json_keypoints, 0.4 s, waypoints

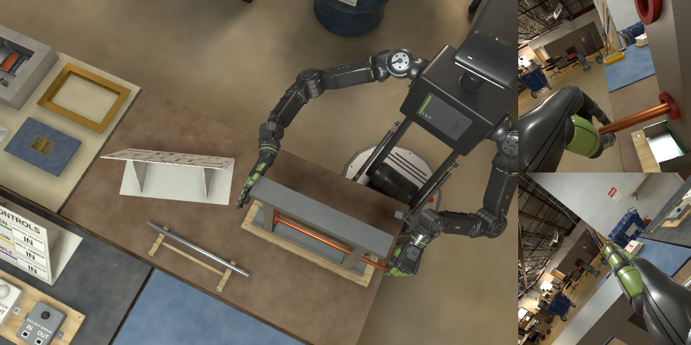R 686 -241 356, 35 94 0, 94 -35 0, 30, tips 56 104 74, 27 144 97, 4 154 102, -17 145 97, -39 121 88. L 568 173 122, 43 -13 -89, -86 -34 -37, 4, tips 15 -32 124, 16 -57 125, 7 -45 62, -10 -43 56, -22 -42 51. Base. Camera 1060 40 1710, -28 -25 -93, -66 75 0
{"right": {"points": [644.4, -353.4, 355.2, 663.2, -232.3, 355.6, 709.7, -249.7, 355.6], "thumb": [55.7, 104.0, 74.2], "index": [26.6, 143.7, 96.8], "middle": [4.1, 153.6, 101.8], "ring": [-17.4, 145.1, 97.3], "little": [-39.2, 120.8, 88.0]}, "left": {"points": [516.6, 189.3, 229.0, 558.2, 169.4, 117.6, 578.5, 177.5, 126.2], "thumb": [15.0, -32.3, 124.1], "index": [15.9, -56.7, 125.3], "middle": [6.9, -45.0, 62.5], "ring": [-10.2, -42.5, 55.7], "little": [-21.7, -41.8, 51.2]}, "base": [0.0, 0.0, 0.000]}

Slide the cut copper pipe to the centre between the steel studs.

{"right": {"points": [644.6, -353.2, 355.2, 663.4, -232.1, 355.5, 709.8, -249.4, 355.6], "thumb": [55.7, 104.3, 74.3], "ring": [-17.3, 145.2, 97.2], "little": [-40.3, 122.5, 85.4]}, "left": {"points": [524.5, 163.8, 228.6, 567.7, 144.5, 117.9, 585.0, 151.4, 125.2], "thumb": [19.4, -56.4, 115.1], "index": [20.8, -33.9, 115.0], "middle": [6.8, -44.4, 63.0], "ring": [-10.5, -42.5, 55.8], "little": [-21.2, -41.8, 51.2]}, "base": [-0.1, 0.1, 0.000]}
